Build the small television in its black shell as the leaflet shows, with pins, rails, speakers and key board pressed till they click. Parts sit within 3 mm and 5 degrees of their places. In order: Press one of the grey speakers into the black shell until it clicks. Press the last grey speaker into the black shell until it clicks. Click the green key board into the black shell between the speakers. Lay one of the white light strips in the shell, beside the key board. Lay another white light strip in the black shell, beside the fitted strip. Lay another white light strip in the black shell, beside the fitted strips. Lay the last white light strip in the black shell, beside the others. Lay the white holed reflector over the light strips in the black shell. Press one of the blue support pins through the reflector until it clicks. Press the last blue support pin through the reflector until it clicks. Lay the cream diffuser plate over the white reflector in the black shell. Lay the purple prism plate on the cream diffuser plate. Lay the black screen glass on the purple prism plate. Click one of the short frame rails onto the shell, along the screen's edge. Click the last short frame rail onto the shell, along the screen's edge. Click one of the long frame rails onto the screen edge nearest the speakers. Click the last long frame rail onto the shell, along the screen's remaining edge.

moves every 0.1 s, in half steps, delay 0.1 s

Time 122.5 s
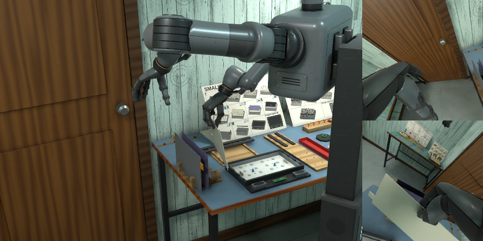C522 R529677669504600494401503483000t517539623i524552624m506550624r487542557e625585706 L471628617500600499580499440096t517513622i529394623m506393625r482393621e491550518

R549500502495534484500
R550502501495534484500
R552504503496534486500
R550504504494534487500
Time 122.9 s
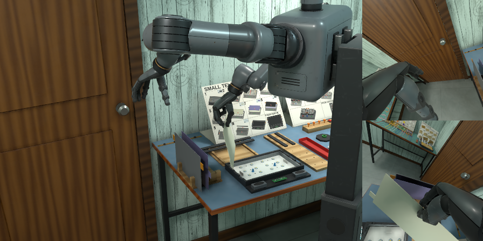C522 R541678669513598488401514509000t517539623i524552624m506550624r487542557e634586705 L470628617500600499580499440096t517513622i529394623m506393625r482393621e491550518

R549504502494532487500
R547504503496534486500e522490498
R545506505495534484500
R544508503495534484500
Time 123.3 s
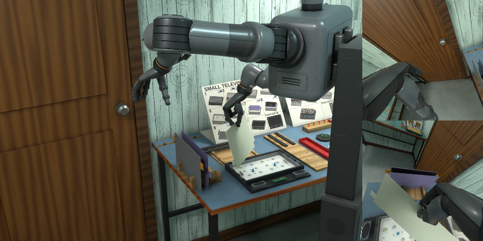C522 R551679670518596481409524533000t517539623i524552624m506550624r487542557e639584704 L471628617500600499580499440096t517513622i529394623m506393625r482393621e491550518

R546508502496534486500
R547508503496534486500
R547510503493532485500
R545512505493532485500
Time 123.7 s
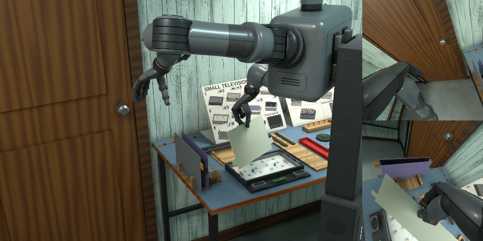C522 R560680670522594473421534551000t517539623i524552624m506550624r487542557e643583703 L471628617500600499580499440096t517513622i529394623m506393625r482393621e491550518

R544512503496534486500
R544514503496534486500
R544518503496534486500
R542524502496532486500t503521491i499490496m500492495r500501499
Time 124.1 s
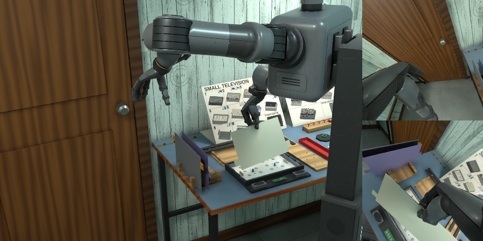C522 R571684671523590462443544569000t517539623i524552624m506550624r487542557e648583702 L471628617500600499580499440096t517513622i529394623m506393625r482393621e491550518

R533528503495526489500
R523528502497518492500
R510518501
R503506501499502498500
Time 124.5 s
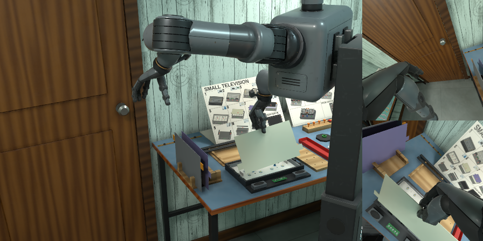C522 R577689671522587456458549576000t517539623i524553624m506550624r486543556e649584701 L471628617500600499580499440096t517513622i529394623m506393625r482393621e491550518

hold
hold
R502510496499496503500e494500502
R503520493498494504500e496506500
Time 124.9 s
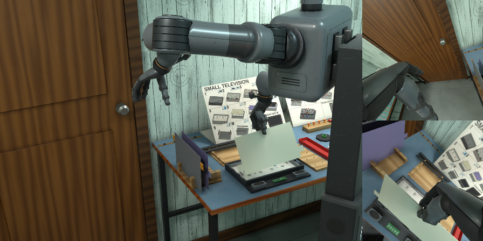C522 R578690671523587455459550576000t517539623i524553624m506550624r486543556e648585701 L471628617500600499580499440096t517513622i529394623m506393625r482393621e491550518

R502524496498494504500
R502522496
R500516493
R497510492
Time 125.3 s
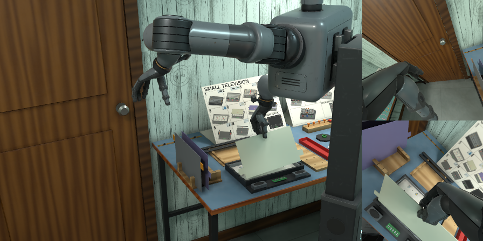C522 R578694670522587455455550574000t517539623i524553624m506550623r486543556e648587701 L471628617500600499580499440096t517513622i529394623m506393625r482393621e491550518

R500506496498500501500
R502506496497502502500
R507506500498502504500
R507508503496502505500
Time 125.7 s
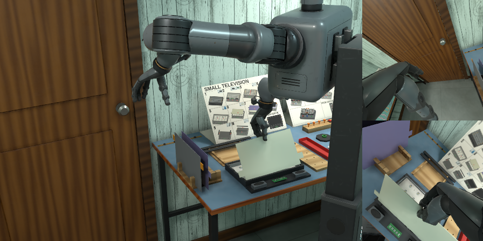C522 R578696669521586454455550574000t517539623i524553624m506550623r486543556e648588701 L471628617500600499580499440096t517513622i529394623m506393625r482393621e491550518

R503510508497502502500
R495512515497502499500
R490518525496500498500t503522491m500493497
R487526532493500497500
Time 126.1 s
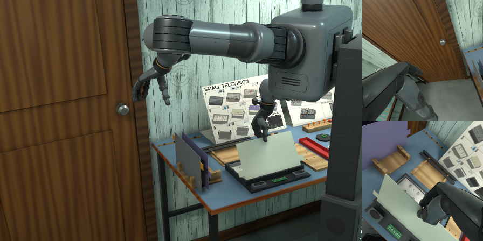C522 R579698671519586452455551573000t517539623i524553624m506550623r486543556e648588700 L471628617500600499580499440096t517513622i529394623m506393625r482393621e491550518

R487532532493500497500
R488532529494500499500
R492526521497500499500
R494518513499500498500
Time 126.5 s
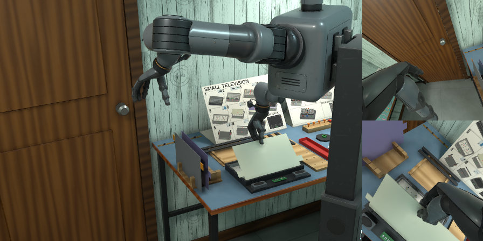C522 R576705678521583448456556571000t517539623i524553625m506551624r486543556e644591701 L471628617500600499580499440096t517513622i529394623m506393625r482393621e491550518

R497510507t503520491i499488495m500491495
R499504503500500500500
R502500499
hold
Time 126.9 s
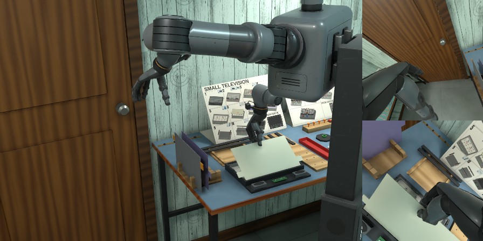C522 R575707679522582447457557570000t517540623i524553625m506551624r486543556e642593701 L471628617500600499580499440096t517513622i529394623m506393625r482393621e491550518

Rt502515494i499491496m500493496
R502500499504502500500t500505498i500497499m500498499
R503500498507504500500t500499500i500501500m500501500
R501504502510504501500t500499500i500501500m500501500
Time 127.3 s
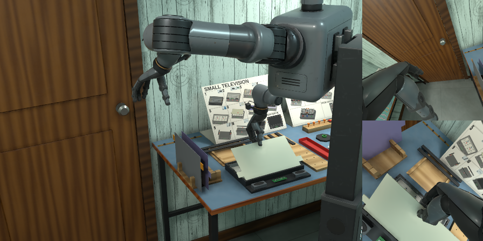C522 R575707679521583448457556571000t517539623i524554625m506552625r486543556e643593701 L471628617500600499580499440096t517513622i529394623m506393625r482393621e491550518

R500512504510504501500t500498500i500502500m500501500
R499520506508504502500t500498500i500502500m500502500
R497524507508504502500t500494500i501506499m500507499r500499502
R496526509510504501500t500488501i501513500m500515499r500499505
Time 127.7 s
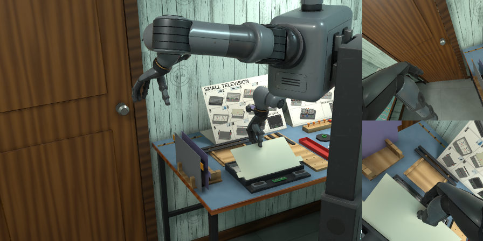C522 R575710680519586453459551576002t517537623i524557625m506554625r486543556e643595700 L471628617500600499580499440096t517513622i529394623m506393625r482393621e491550518

R495528508510504501500t500484501i502516500m500517500r500499505
R497528507510504501500t500489501i501514500r500499505e490522492
R498528504508504502500i501509499r500499505e490520492
R498526501508504502500r500499504
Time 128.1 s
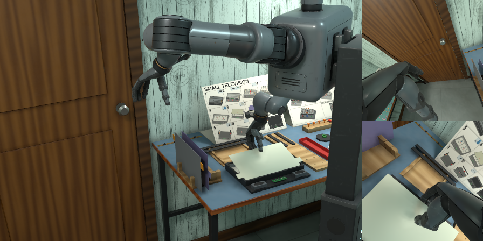C522 R574716682518589458461545580034t517522624i526573625m506572625r487541562e642601698 L471628617500600499580499440096t517513622i529394623m506393625r482393621e491550518

R500522500508506502500i500499500r500499503
R499516498508506502500i500497501
R498510501510504501500i500496501
R498504504
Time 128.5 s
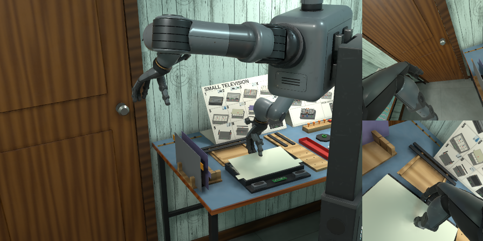C522 R574721683515592463464540584038t517520624i526575624m506574625r487540566e641605696 L471628617500600499580499440096t517513622i529394623m506393625r482393621e491550518

R497502507
R498500508
R498500508
R496498509
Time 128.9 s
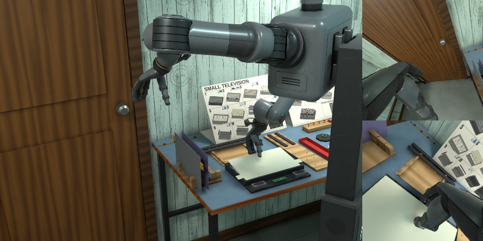C522 R573722684515593465464538586036t517520624i526573625m506573625r487540566e640606695 L471628617500600499580499440096t517513622i529394623m506393625r482393621e491550518

R495496508
R497490507
R499482506
R499472503
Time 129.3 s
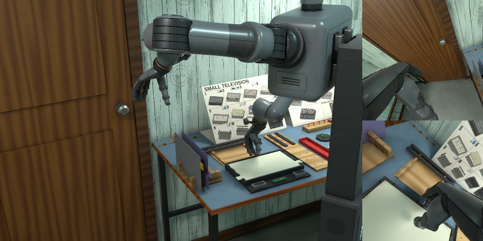C522 R573721685515593465464538586036t517520624i526573625m506573625r487540566e640605696 L471628617500600499580499440096t517513622i529394623m506393625r482393621e491550518

R500466500
R500478500
R500492500
hold
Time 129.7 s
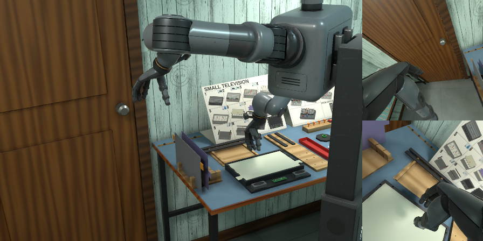C522 R573715686515593465464538586036t517520624i526573625m506573625r487540566e642602697 L471628617500600499580499440096t517513622i529394623m506393625r482393621e491550518

hold
R494470499501498502500t500504500i500496500m500497500
R488440496502492503500t500509500i499490500m500491500e510462515
R469420489505480511500t500513500i499488500m500488500e509454518
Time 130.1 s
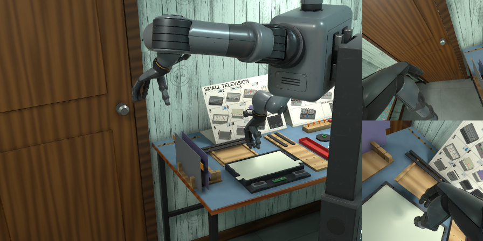C522 R571708686514593467462536585028t517524624i525568625m506570625r487540566e643598699 L471628617500600499580499440096t517513622i529394623m506393625r482393621e491550518

R452416480506468517500t500504499i500497499m500498499
R433422476508456521500t501511497i500494498m500495498r500500498
R420436470510446527500t500503500i500497500m500496500r500500501
R414450469511442529500t500507498i500495499m500495499r500500499
